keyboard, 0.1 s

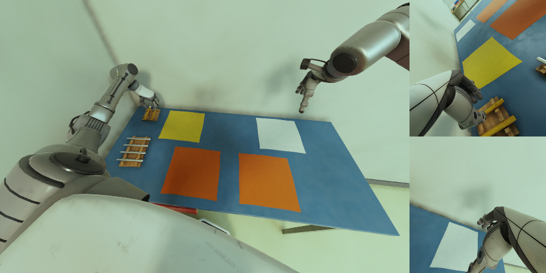R 367 327 433, 0 100 0, 41 0 91, 104, tips 9 -10 133, 25 112 135, 7 113 135, -11 113 131. L -343 567 668, -17 98 13, -99 -17 0, 26, tips 15 -30 134, 25 -71 135, 6 -72 135, -11 -74 131. Base. Head 24 52. Camera 791, 0 79 61, 100 0 0

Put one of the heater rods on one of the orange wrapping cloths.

L> z4
